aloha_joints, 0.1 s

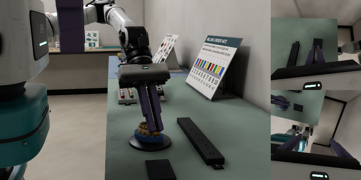R joints 156 68 -102 124 -39 115 -115, 231 -286 322, 0 0 -100, 0 -100 0, 128. L joints 108 31 -112 117 -81 37 0, 401 -40 92, 9 -57 -82, -99 -15 0, 9. Torso joints 353. Base. Camera 246 -646 336, 17 96 -23, 98 -18 -2
[1.886, 0.544, -1.963, 2.035, -1.421, 0.644, -0.005, 0.07, 2.722, 1.186, -1.779, 2.159, -0.686, 2.012, -2.002, 1.00, 0.353, 0.000, 0.000, 0.000]

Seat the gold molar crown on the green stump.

[1.948, 0.566, -2.009, 2.160, -1.730, 0.659, 0.534, 0.00, 2.722, 1.184, -1.778, 2.156, -0.686, 2.013, -2.002, 1.00, 0.352, 0.000, 0.000, 0.000]
